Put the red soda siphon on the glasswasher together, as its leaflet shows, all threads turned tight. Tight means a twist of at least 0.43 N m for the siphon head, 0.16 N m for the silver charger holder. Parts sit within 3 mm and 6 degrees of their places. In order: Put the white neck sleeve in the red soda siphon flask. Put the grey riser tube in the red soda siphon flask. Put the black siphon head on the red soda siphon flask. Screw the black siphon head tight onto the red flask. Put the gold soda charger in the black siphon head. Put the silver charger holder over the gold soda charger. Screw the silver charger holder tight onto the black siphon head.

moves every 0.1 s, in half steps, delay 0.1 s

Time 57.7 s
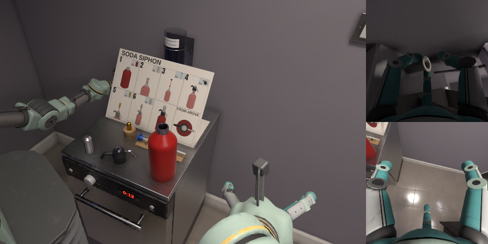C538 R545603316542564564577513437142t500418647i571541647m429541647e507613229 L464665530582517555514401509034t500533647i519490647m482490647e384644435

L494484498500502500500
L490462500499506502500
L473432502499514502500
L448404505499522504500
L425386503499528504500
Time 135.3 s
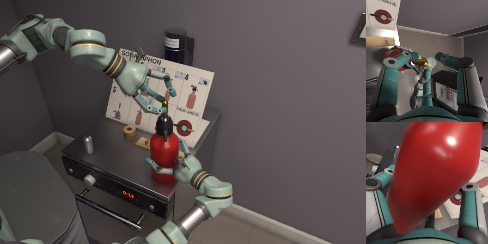C538 R495657409430500572572500570087t500432646i528532646m471532646e483665321 L494599403575565511564424511041t500529647i525486647m475485647e397571441

L427456512478482519500
L400474521473476525500
L383502531471470528500
L375524535470466530500
L378548537470464532500
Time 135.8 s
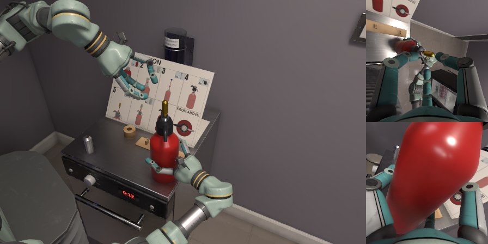C538 R495657408430500572572500570087t500432646i528532646m471532646e483665321 L476594407563577510571438534041t500529647i525486647m475485647e385566444

L384564539473464532500
L391580540476464532500
L397590539477464530500
L404598537478464531500
L409602536478462531500
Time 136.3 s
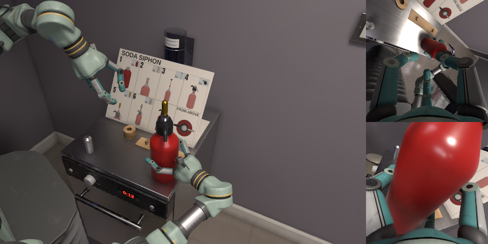C538 R495657409430500572572500570087t500432646i528532646m471532646e483665321 L452610416542591508569463562041t500529647i525486647m475485647e370574449

L415606535481462531500e451548515
L418610535484462531500
L420614532487462530500
L424618530487462530500
L432612526490464530500
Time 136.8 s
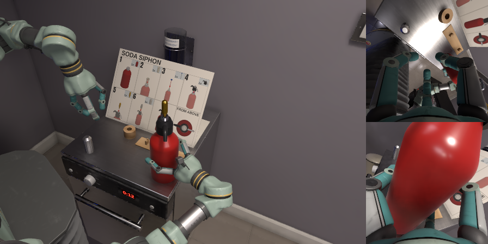C538 R495657409430500572572500570087t500432646i528532646m471532646e483665321 L434634423519598504554486583041t500529647i525486647m475485647e360585452

L444600520491468528500
L461580515493474522500
L477556507495480516500
L488536503
L496518499501494506500
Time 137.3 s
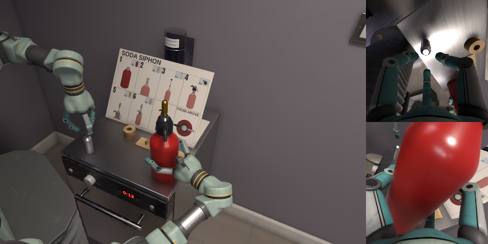C538 R495657409430500572572500570087t500432646i528532646m471532646e483665321 L424651427502600500538499592041t500529647i525486647m475485647e357592453

L498510499
hold
hold
hold
hold
hold
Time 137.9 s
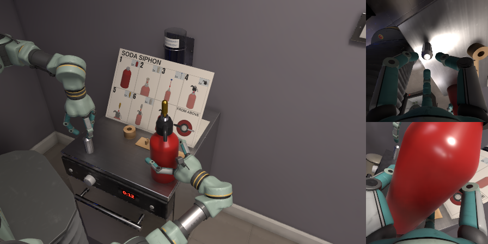C538 R495657409430500572572500570087t500432646i528532646m471532646e483665321 L424654427500600500536500593041t500529647i525486647m475485647e358594453

L500496497
L501496496
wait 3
L498514499
L498532499
L498548499
